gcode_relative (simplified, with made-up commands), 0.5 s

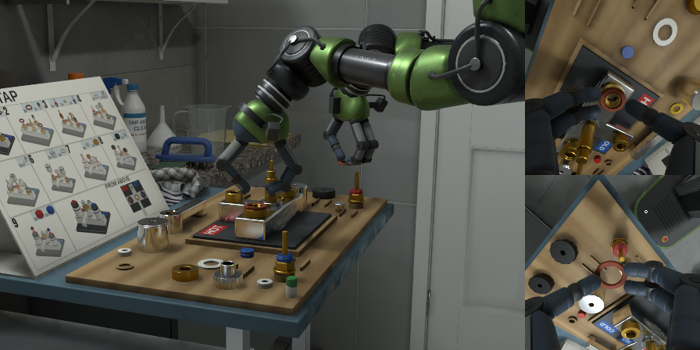R 396 -223 100, 1 0 -100, -79 61 0, 25, tips 0 -22 129, 12 21 131, -12 20 130. L 468 83 100, 3 3 -100, 87 48 4, 26, tips 0 23 129, 12 -21 131, -12 -20 130. Base. Camera 52 1174 379, 34 -92 -21, -94 -35 0

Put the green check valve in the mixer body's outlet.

T1 G91 G1 X53.0 Y96.0 Z-6.8 A-0.1 B0.3 C6.0 S10.4
T2 G91 G1 X-57.1 Y95.3 Z-3.5 A-0.8 B0.7 C11.6 S19.8
T2 M100 (thumb) 0.0 -1.4 -0.5
T2 M100 (index) 0.0 1.6 0.2
T2 M100 (middle) 0.0 1.0 -0.1
